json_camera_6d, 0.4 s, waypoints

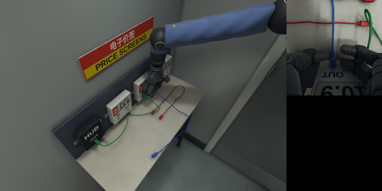R 61 -21 963, -3 65 76, -66 56 -50, 22, tips 0 -23 159, 15 21 160, -15 23 160. Camera 1597, 0 -67 -75
{"arm": {"position": [0.061, -0.021, 0.963], "rotation": [0.752, 0.516, -0.410, -0.659, 0.561, -0.502], "gripper": 0.022, "thumb": [0.000, -0.023, 0.159], "index": [0.015, 0.021, 0.160], "middle": [-0.015, 0.023, 0.160]}}

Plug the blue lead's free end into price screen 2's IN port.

{"arm": {"position": [0.071, 0.046, 0.857], "rotation": [0.952, 0.245, -0.182, -0.304, 0.713, -0.632], "gripper": 0.022, "thumb": [0.000, -0.023, 0.159], "index": [0.015, 0.021, 0.160], "middle": [-0.015, 0.021, 0.160]}}
